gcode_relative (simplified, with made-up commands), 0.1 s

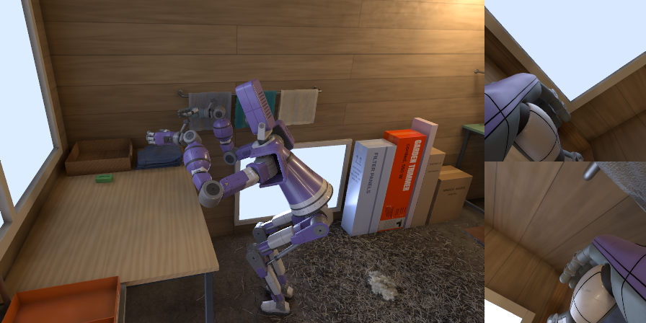R 651 -176 310, 70 71 -6, 71 -70 -6, 44, tips 15 17 124, 21 76 125, 4 77 125, -13 77 122. L 649 179 310, 71 -70 -6, -70 -71 6, 44, tips 15 -17 125, 21 -77 126, 4 -76 125, -13 -77 122. Base. Camera -63 1600 837, 17 -90 -40, -98 -20 2

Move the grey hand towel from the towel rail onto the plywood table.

T1 G91 G1 X0.0 Y0.0 Z0.0 A0.0 B0.0 C0.0 S43.8
T2 G91 G1 X0.0 Y0.0 Z0.0 A0.0 B0.0 C0.0 S43.9
M100 (base) -1.3 12.5 -2.8
